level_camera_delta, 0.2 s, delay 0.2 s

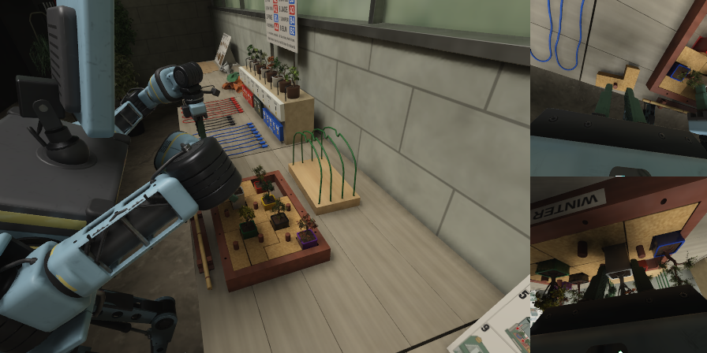R -144 507 671, 61 77 19, -30 0 96, 42. L -262 410 908, 1 100 -2, 42 -2 -91, 23. Base. Camera 601, -4 56 83, 100 8 0

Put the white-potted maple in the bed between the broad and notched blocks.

R499510500500500500490 L500500500
